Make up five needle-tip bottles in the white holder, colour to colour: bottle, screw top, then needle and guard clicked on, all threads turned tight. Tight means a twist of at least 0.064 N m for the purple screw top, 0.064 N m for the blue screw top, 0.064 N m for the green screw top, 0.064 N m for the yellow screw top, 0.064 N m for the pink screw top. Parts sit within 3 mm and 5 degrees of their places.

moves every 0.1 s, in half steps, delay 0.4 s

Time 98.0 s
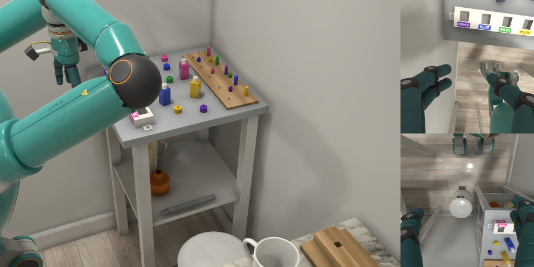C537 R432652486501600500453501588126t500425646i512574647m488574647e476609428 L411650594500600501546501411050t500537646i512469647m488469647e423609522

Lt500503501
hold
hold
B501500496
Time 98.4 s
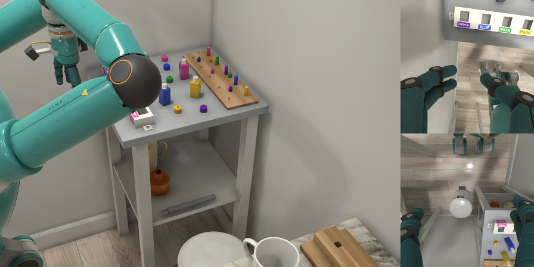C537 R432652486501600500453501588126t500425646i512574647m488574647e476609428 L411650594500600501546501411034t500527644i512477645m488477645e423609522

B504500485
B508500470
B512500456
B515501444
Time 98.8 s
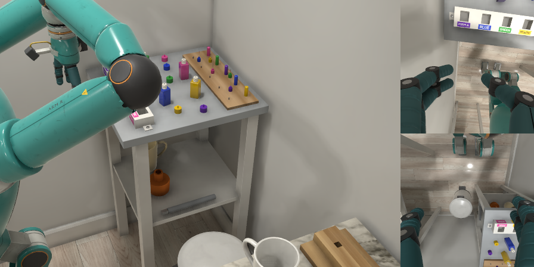C537 R432652486501600500453501588126t500425646i512574647m488574647e476609428 L411650594500600501546501411041t500530645i512471646m488471646e423609522

B517501436
B518500431
B518500430
L500498498 B518500432
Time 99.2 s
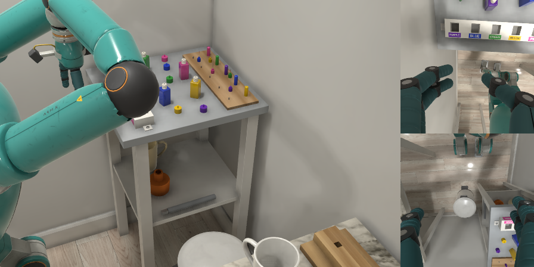C537 R436652481501600500461501592126t500425646i512574647m488574647e476609419 L424650590500600501538501408042t500530645i512471646m488471646e430609518

B517500437
B514500445
B511500457
B508500470
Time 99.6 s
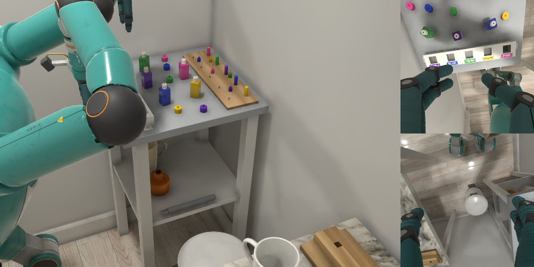C537 R445652469501600500481501598126t500425646i512574647m488574647e471609400 L456650578500600501519501402042t500530645i512471646m488471646e447609505

B504500485
hold
hold
hold
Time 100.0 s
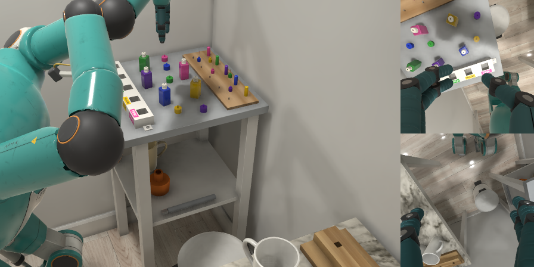C537 R451652457500600500498500600126t500425646i512574647m488574647e464609385 L480650562500600501502501400042t500530645i512471646m488471646e458609493

hold
L500502502500502500500
L494510509500514500500
L488522518500526500500
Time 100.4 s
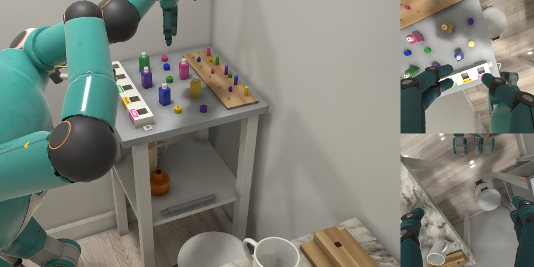C537 R451652455501600499500501600126t500425646i512574647m488574647e463609382 L484650560500600501499501400042t500530645i512471646m488471646e460609491

L479540536500538500500
L470558551500548500500e518502531
L464570559500552500500e528512539
L461572563500554500500
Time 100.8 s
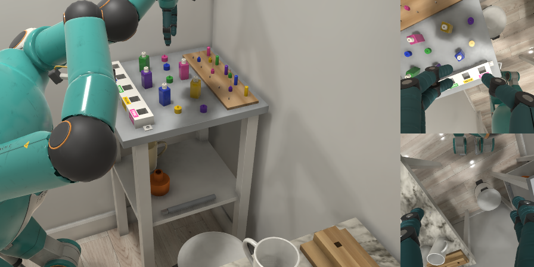C537 R451652455501600499500501600126t500425646i512574647m488574647e463609382 L483651561500600501494501400042t500530645i512471646m488471646e460609491

L461572563500554500500
L461572561500552500500
L464570559500552500500
L468566552500552498500
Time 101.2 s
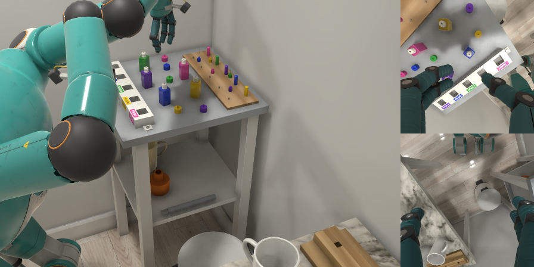C537 R451652455501600499500501600126t500425646i512574647m488574647e463609382 L477663571500600500462500408042t500530645i512471646m488471646e464609497

L478550534502544498500e502492544
L490532518502534500500
L497516505500518500500
hold
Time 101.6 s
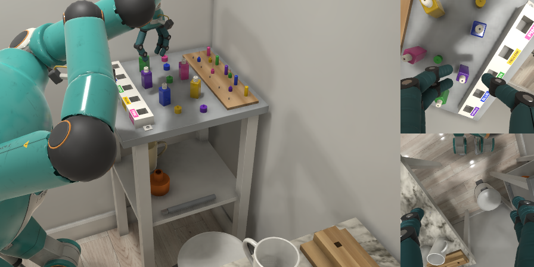C537 R451652455501600499500501600126t500425646i512574647m488574647e463609382 L468679585500600499428499430042t500530645i512471646m488471646e468609511

L500500500
L500498500502500500500
hold
L500500500
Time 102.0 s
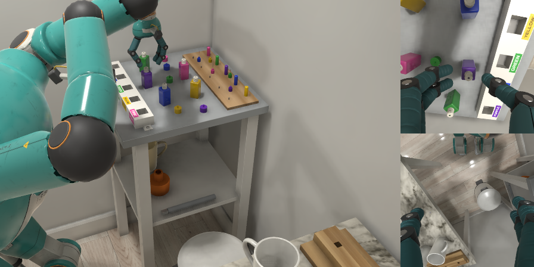C537 R451652455501600499500501600126t500425646i512574647m488574647e463609382 L465687590500600499413500450042t500530645i512471646m488471646e469608518

L495506505500498500500
L491514510500496500500
L491528512
L494540509
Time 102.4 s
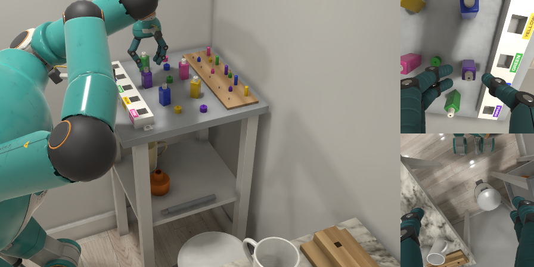C537 R451652455501600499500501600126t500425646i512574647m488574647e463609382 L465687590500600500413500451042t500530645i512471646m488471646e469608518

L497542505
L498536502
L498524500
L500514498
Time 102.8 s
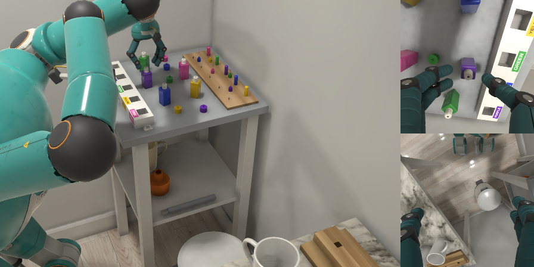C537 R451652455501600499500501600126t500425646i512574647m488574647e463609382 L464690591500600500414500449042t500530645i512471646m488471646e470610520

hold
L500502500
hold
hold
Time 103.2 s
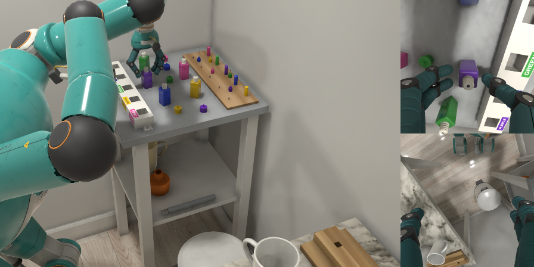C537 R451652455501600499500501600126t500425646i512574647m488574647e463609382 L463698592500600500414500449042t500530645i512471646m488471646e472613522

Lt500497500i500503500m500503500
Lt500496500i500504500m500504500
L500500498
Lt500496500i500504500m500504500
Lt500496500i500504500m500504500
Lt500496500i500504500m500504500
